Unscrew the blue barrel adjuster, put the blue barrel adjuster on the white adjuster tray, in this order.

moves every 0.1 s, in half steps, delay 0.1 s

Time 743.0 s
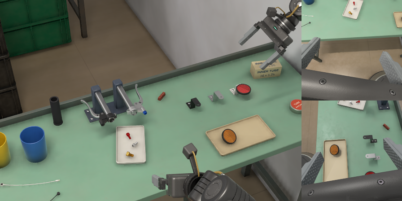C544 R580758578431568475452484586110e629672546 L517750445473566570596518521110e527706335

hold
L497506517503498498500
L489516541507496493500
L481526568513492487500
L476534589518490483500
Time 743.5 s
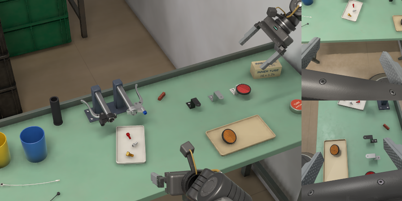C544 R581758577431568475452484586110e629672546 L515752450473564572596514523110e525706338

L474536600519490482500
L472538601521490481500e455536579
L472536601521488481500e458540580
L472536601521488481500e460548580
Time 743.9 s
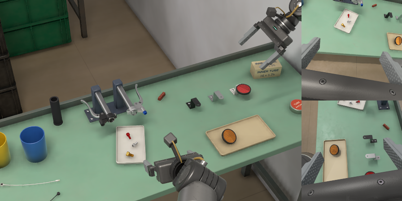C544 R580758578431568475452484586110e629672546 L510759470476558578595498531110e516712353

L474536600521488481500
L472538601521490481500
L472536601521490481500
L472536601521488481500
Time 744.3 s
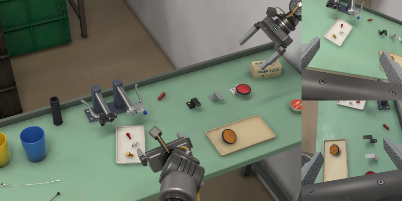C544 R580758578431568475452484586110e629672546 L504768493478550584590478537110e507726373

L473534599519488482500
L473536599519488482500e491560579
L471536600521488481500
L472536601521488481500
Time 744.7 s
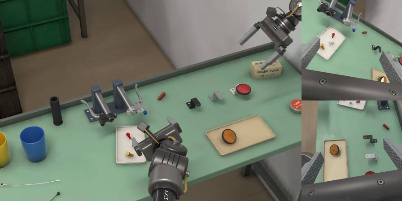C544 R580758578431568475452484586110e629672546 L499774510477543587584464540110e505735385

L471534600521488481500
L471534600520488484500
L473534591520490484500
L478528581517492486500
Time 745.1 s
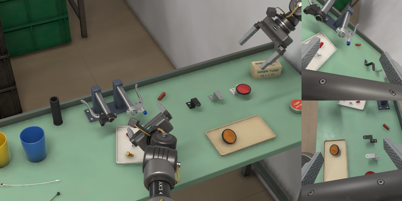C544 R580758578431568475452484586110e629672546 L494781530475534591576448540110e506749402

L483518553512494489500
L493506524
L498500504
hold
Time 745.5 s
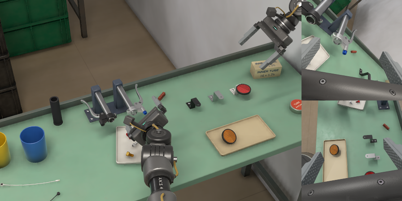C544 R580758578431568475452484586110e629672546 L491784539474530592571441539110e510757412

hold
L507514503505496494460
L515528504512492489460
L520540508518490483460
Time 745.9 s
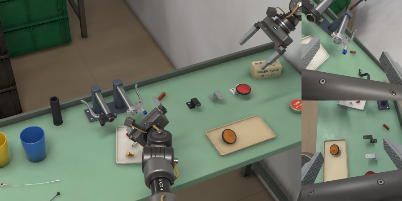C544 R580758578431568475452484586110e629672546 L492786540474528592569438539110e510758412

L520542511521488481500
L519542516523488477460
L517540518523486477460e521566517
L512532521523486477460
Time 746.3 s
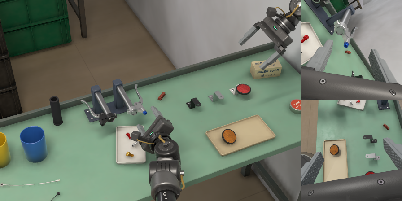C544 R580758578431568475452484586110e629673546 L496794542470519593556424534060e512772413

L509530523524488479472
L503524525522488480500
L499520527521488478500
L495512525520488479500
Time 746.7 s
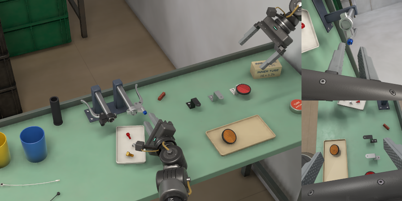C544 R580758578431568475452484586110e629672546 L497800547464510593541412526024e518783418

L495510521516490484500
L496504512509494492500
hold
L500498500
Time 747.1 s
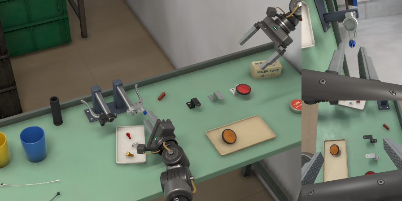C544 R580758578431568475452484586110e629672546 L496802551459506591531407520024e523790424

hold
hold
L496500508496500515500
L493500515489502530500
L491500518484502537500
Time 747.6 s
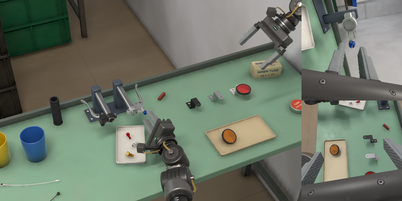C544 R580758578431568475452484586110e629672546 L496802552459505591537409521024e524789424

L492500517483502538500
L495502513483502538500
L497500509481502542500
L498500504471504564500
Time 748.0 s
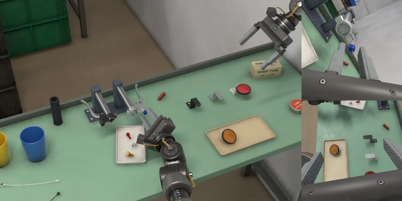C544 R580758578431568475452484586110e629672546 L495802555459505591559425530024e525785429

L498500501459504589500
L500500500452506603500e494436519
L500500500451506606500
L497498499453506605500e501458516
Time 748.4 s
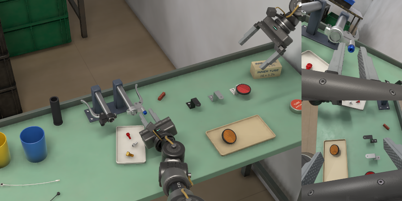C544 R580758578431568475452484586110e629672546 L494802555459505591590483541024e524775432

L499500498453506605500e501486504
L502500499451506606500e499500498
L500500500454506599500e500498500
L500500500470504566500
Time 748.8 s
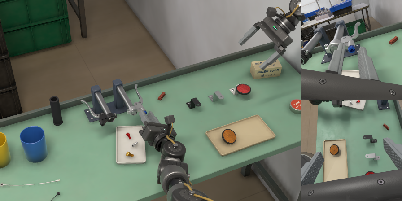C544 R580758578431568475452484586110e629672546 L494802555459505591575559530024e524770434

hold
hold
L500498500500500500475
hold
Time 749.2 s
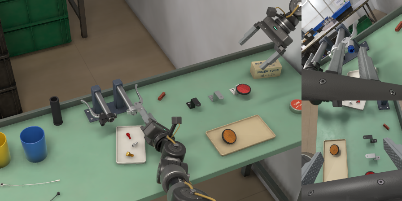C544 R580758578431568475452484586110e629672546 L494802555459505591561575523024e524770434

hold
hold
hold
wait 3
L502500499519498458500
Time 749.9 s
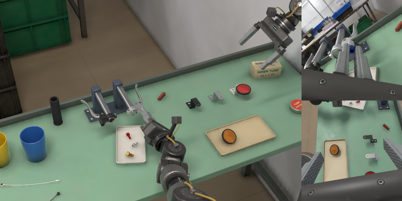C544 R580758578431568475452484586110e629672546 L494802555459505591561576523010e524769434

L502500499538494414500
L502500499549494391500
L502500499550494388500
L502500499551494387500
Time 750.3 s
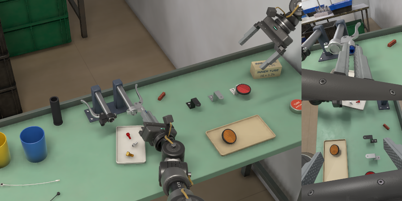C544 R580758578431568475452484586110e629672546 L494802555459505591586535537010e524777432

L502500499550494388500
L502500499551494390500
L502500499549494391500
L502500499550492388500
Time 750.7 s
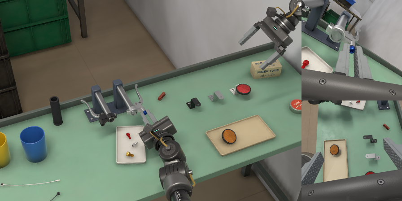C544 R580758578431568475452484586110e629672546 L494802555460505591580453538010e527790429

L503500501550492388500
L503500501548492390500
L503500501549494391500
L503500501548494390500
